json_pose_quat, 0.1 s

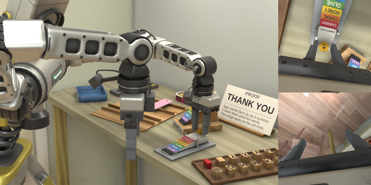R 351 -306 205, 0 0 -100, 0 100 0, 110. L 538 138 54, -1 0 -100, -65 76 0, 36. Base. Camera 411 -1167 608, -5 95 -32, 100 6 1
{"right": {"position": [0.351, -0.306, 0.205], "rotation": [0.000, 0.002, -1.000, 0.000], "gripper": 0.110}, "left": {"position": [0.538, 0.138, 0.054], "rotation": [0.003, 0.348, -0.937, 0.000], "gripper": 0.036}, "base": [0.000, 0.000, 0.000]}

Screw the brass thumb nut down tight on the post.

{"right": {"rotation": [0.000, 0.003, -1.000, 0.000]}, "left": {"position": [0.542, 0.141, 0.048], "rotation": [0.003, 0.483, -0.876, 0.001]}}
